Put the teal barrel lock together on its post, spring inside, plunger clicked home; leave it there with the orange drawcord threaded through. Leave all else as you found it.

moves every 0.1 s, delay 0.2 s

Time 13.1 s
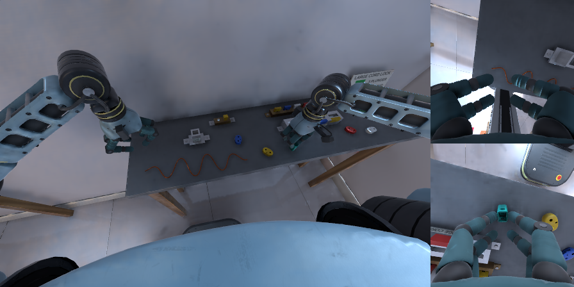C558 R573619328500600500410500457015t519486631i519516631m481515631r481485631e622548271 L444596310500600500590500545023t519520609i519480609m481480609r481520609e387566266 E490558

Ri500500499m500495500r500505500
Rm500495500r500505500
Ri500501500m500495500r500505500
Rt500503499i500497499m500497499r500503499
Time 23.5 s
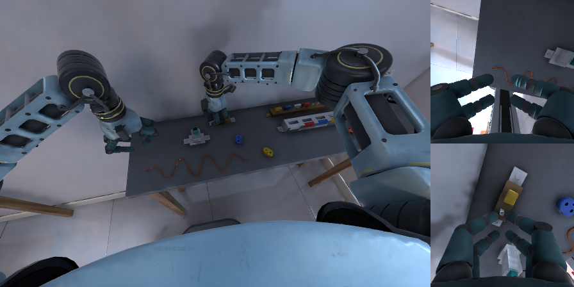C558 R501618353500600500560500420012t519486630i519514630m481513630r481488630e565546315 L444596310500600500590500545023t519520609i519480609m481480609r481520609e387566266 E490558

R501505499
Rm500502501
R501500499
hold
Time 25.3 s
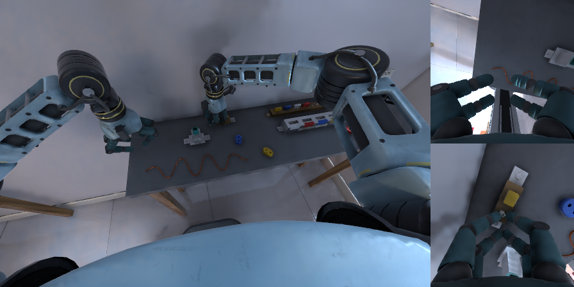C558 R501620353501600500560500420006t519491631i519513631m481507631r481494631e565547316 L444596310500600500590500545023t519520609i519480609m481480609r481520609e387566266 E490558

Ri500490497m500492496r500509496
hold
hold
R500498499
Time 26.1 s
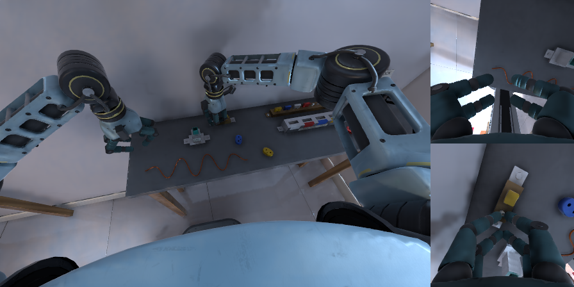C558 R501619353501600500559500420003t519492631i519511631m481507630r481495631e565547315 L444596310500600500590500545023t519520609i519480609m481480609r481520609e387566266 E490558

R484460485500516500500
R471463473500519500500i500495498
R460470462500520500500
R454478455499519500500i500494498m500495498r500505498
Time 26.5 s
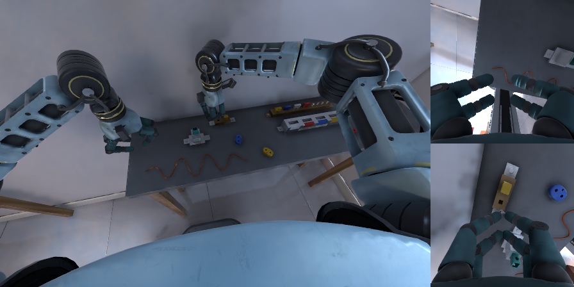C558 R498609351500600501549500413004t519492631i519512631m481507631r481494630e565542315 L444596310500600500590500545023t519520609i519480609m481480609r481520609e387566266 E490558

R454484454499517500500t500504498i500493497m500494497
R463492463499515500500t500505498i500492497m500493497r500507497
R475500475500513500500i500491497m500493497r500508497
R487504486500510500500t500506497i500490496m500492496r500509496
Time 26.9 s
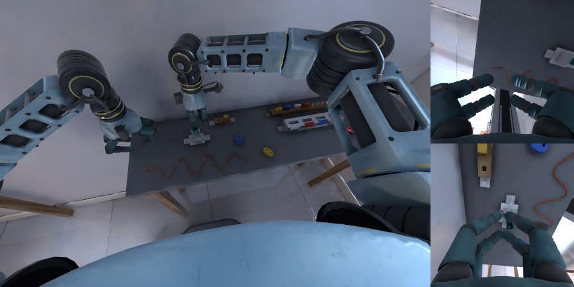C558 R483602337500600500530500405003t519492631i519511631m481507630r481494630e557538315 L444596310500600500590500545023t519520609i519480609m481480609r481520609e387566266 E490558

Rt500504499i500493498m500495498r500506498
Rt500502499i500495498m500497499r500503499
hold
R501500499500500501500
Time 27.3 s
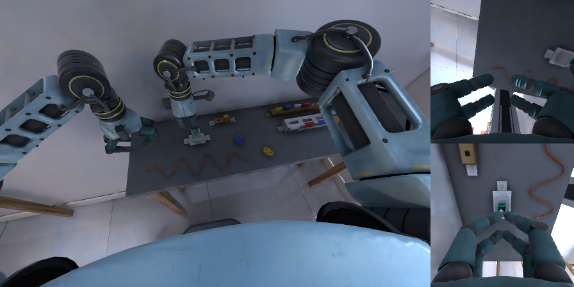C558 R478602333501600500520500402003t519492631i519511631m481507630r481494631e552537315 L444596310500600500590500545023t519520609i519480609m481480609r481520609e387566266 E490558

Rt500503499i500495498
hold
hold
R501502499
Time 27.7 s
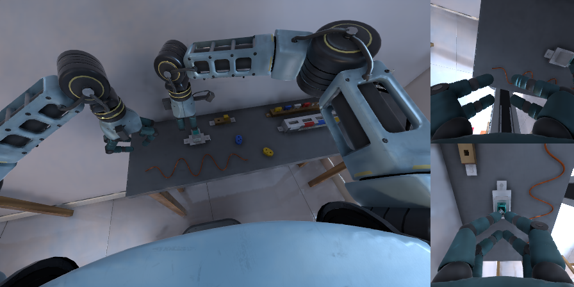C558 R478603333500600500520500402004t519491631i519511631m481507631r481494631e552538315 L444596310500600500590500545023t519520609i519480609m481480609r481520609e387566266 E490558

R500504498
R501507499
R501507500
R502505500
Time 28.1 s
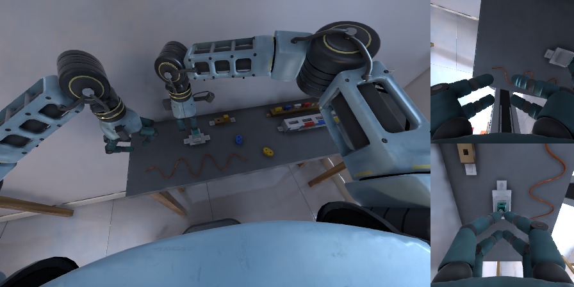C558 R478603333500600500520500402003t519492631i519511631m481507631r481494631e552538315 L444596310500600500590500545023t519520609i519480609m481480609r481520609e387566266 E490558

hold
hold
hold
Rt500502499i500497499m500497499r500503499
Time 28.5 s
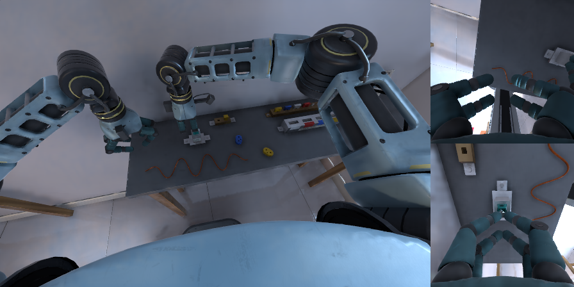C558 R478605333500600500520500402003t519492631i519511631m481507631r481494631e552539315 L444596310500600500590500545023t519520609i519480609m481480609r481520609e387566266 E490558

Rt500501500i500499500m500499500r500501500
Rt500499500i500501500m500501500r500499500
Rt500497500i500503500m500503500r500497500
Rt500495500i500505500m500505500r500495500
Rt500484500i500516500m500517500r500482500
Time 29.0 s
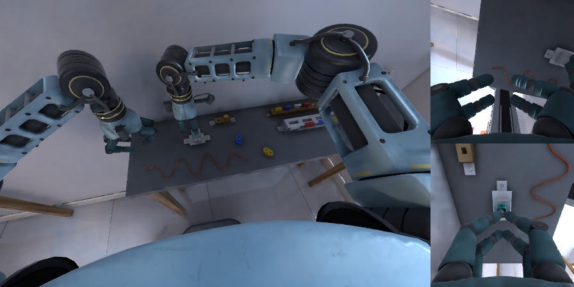C558 R478605333500600500520500402005t519491631i519512631m481508631r481493631e552539315 L444596310500600500590500545023t519520609i519480609m481480609r481520609e387566266 E490558

Rt500485500i500512500r500483500
hold
Rm500506500
Rr500497500
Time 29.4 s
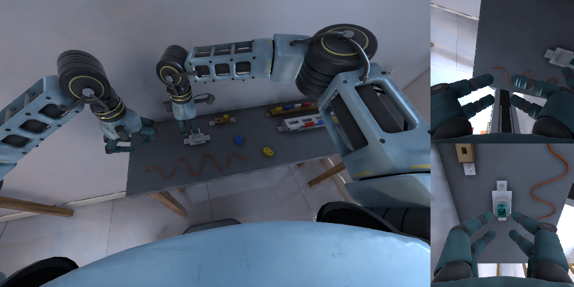C558 R478605333500600500520500402032t519476631i519524631m481522631r481478631e552539315 L444596310500600500590500545023t519520609i519480609m481480609r481520609e387566266 E490558

R501498499
R503492501
R508485505
R520483515
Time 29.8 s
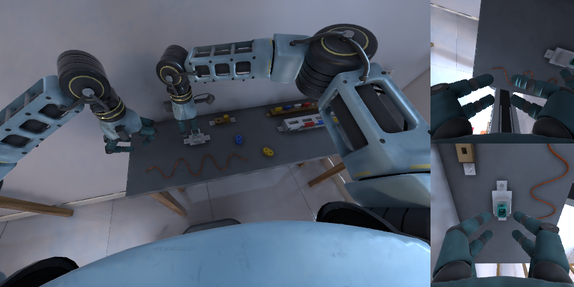C558 R478605333500600500520500402036t519474631i519526631m481525631r481474631e552539315 L444596310500600500590500545023t519520609i519480609m481480609r481520609e387566266 E490558

R533487526
R544492535
R550495539
R551498540
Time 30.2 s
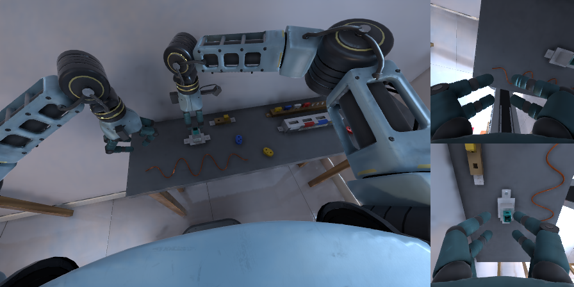C558 R485600338500600500520500402036t519474631i519526631m481525631r481474631e556537315 L444596310500600500590500545023t519520609i519480609m481480609r481520609e387566266 E490558

R550502538
R543515533
R535527526e514513500
R522533516e506513501
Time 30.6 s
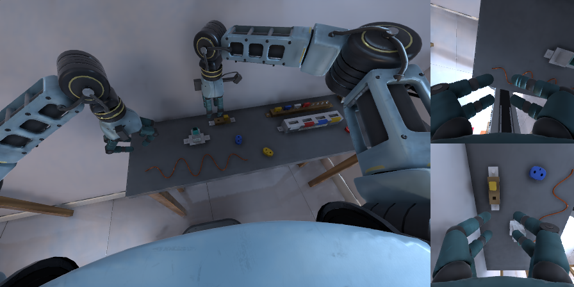C558 R500600351500600500520500402036t519474631i519526631m481525631r481474631e567538314 L444596310500600500590500545023t519520609i519480609m481480609r481520609e387566266 E490558

R511529508
R504520502
hold
R500504498500500500500
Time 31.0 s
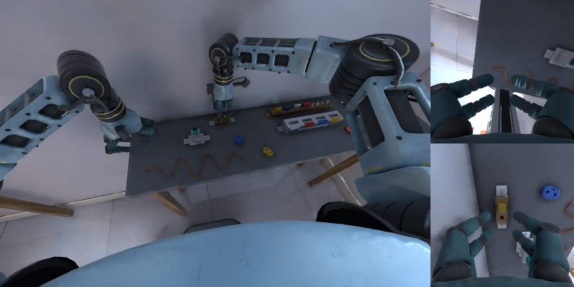C558 R507610357500600500520500402036t519474631i519526631m481525631r481474631e570542314 L444596310500600500590500545023t519520609i519480609m481480609r481520609e387566266 E490558

hold
hold
hold
R500505499t500505500i500495500m500495500r500505500
R500511499
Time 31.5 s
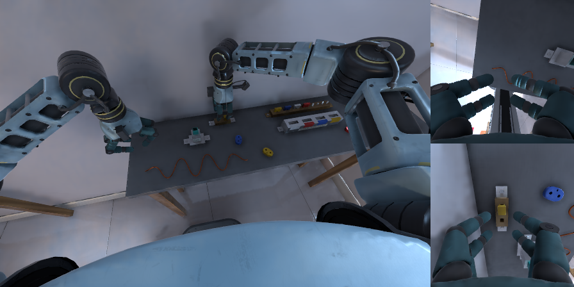C558 R508612357500600500520500402036t519474631i519526631m481525631r481474631e570543315 L444596310500600500590500545023t519520609i519480609m481480609r481520609e387566266 E490558

R500516499t500505500i500495500m500495500r500505500
R501516499t500505500i500495500m500495500r500505500
R501512499t500505500i500495500m500495500r500505500
Rt500505500i500495500m500495500r500505500
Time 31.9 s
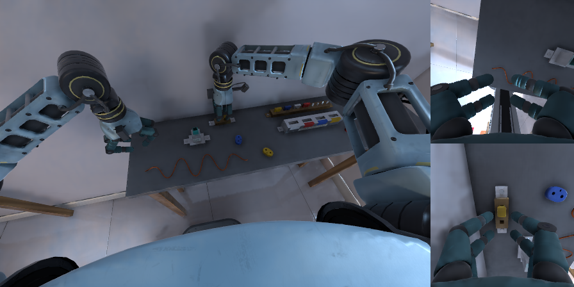C558 R507615357500600499520499402027t519479631i519521631m481521631r481478631e570544315 L444596310500600500590500545023t519520609i519480609m481480609r481520609e387566266 E490558

Rt500505500i500495500m500495500r500505500
Rt500505500i500495500m500495500r500505500
Rt500505500i500495500m500495500r500505500
Rt500499500i500499500m500495500r500505500
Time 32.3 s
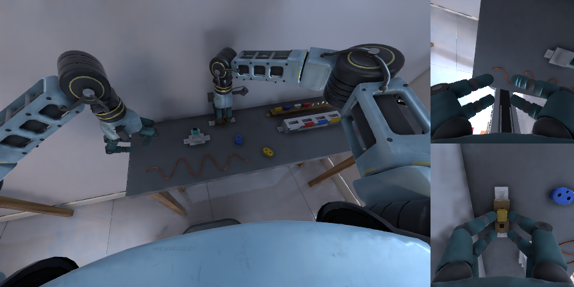C558 R508618357500600500520500402016t519484631i519516631m481516631r481484631e570546315 L444596310500600500590500545023t519520609i519480609m481480609r481520609e387566266 E490558

Ri500500499m500495500r500505500
Rm500495500r500505500
Rm500495500r500505500
Rt500501500i500499500m500497500
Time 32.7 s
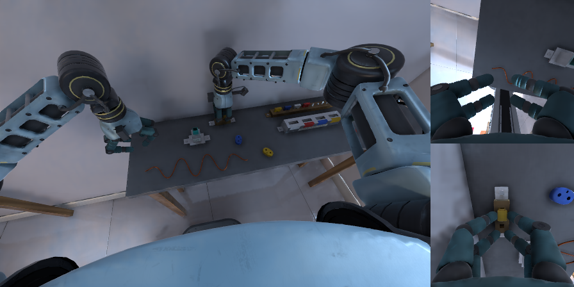C558 R508618357500600500520500402015t519485631i519515632m481510631r481489631e570546315 L444596310500600500590500545023t519520609i519480609m481480609r481520609e387566266 E490558

Rt500506498i500491497m500493497r500507497
Rt500511496i500484494m500486493r500514493
R500493499t500514494i500479491m500482489r500518489
R500483500m500483490r500517490
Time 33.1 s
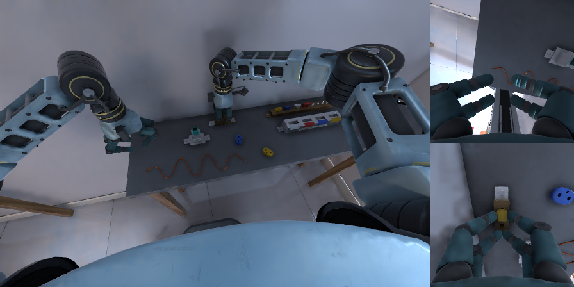C558 R508618357500600500520500402012t519486631i519514631m481506631r481494631e570546315 L444596310500600500590500545023t519520609i519480609m481480609r481520609e387566266 E490558

R498469498
R494455493m500483491
R483451485
R469458473
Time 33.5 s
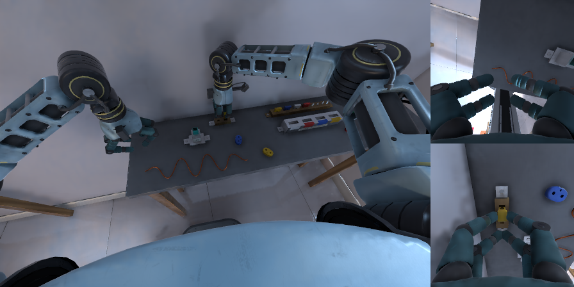C558 R507612356500600500520500402010t519487630i519513631m481505630r481495630e570544315 L444596310500600500590500545023t519520609i519480609m481480609r481520609e387566266 E490558

R457470464
R451479458
R448485456
R448489456
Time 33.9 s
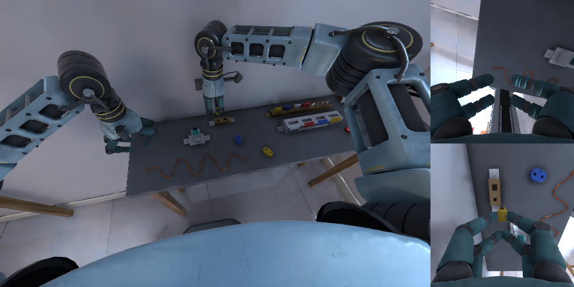C558 R497599349500600500520500402010t519487630i519513631m481505630r481495630e567538314 L444596310500600500590500545023t519520609i519480609m481480609r481520609e387566266 E490558

R456497462
R470507473e475501499
R484512485e486502499
R494511493
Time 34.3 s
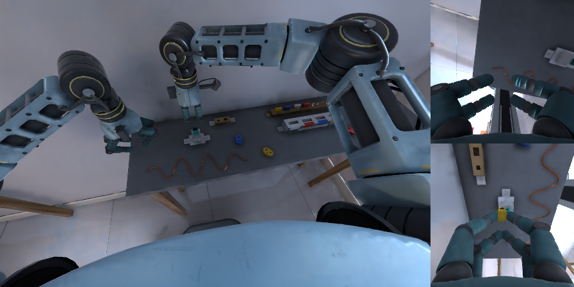C558 R481596336501600500520500402010t519487630i519513631m481505630r481495630e556535315 L444596310500600500590500545023t519520609i519480609m481480609r481520609e387566266 E490558

R498506497
hold
hold
hold
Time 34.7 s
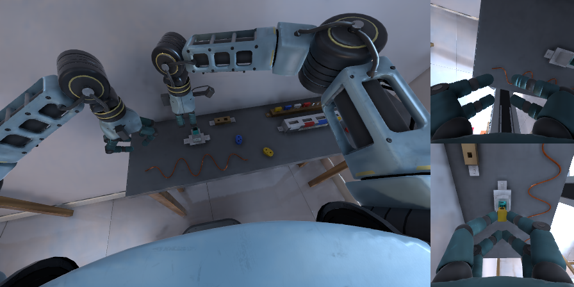C558 R478599333500600500520500402010t519487630i519513631m481505630r481495630e552535314 L444596310500600500590500545023t519520609i519480609m481480609r481520609e387566266 E490558

R502500499
R502502499
R503504499500501500500
R503506499
R502507499
R502507499
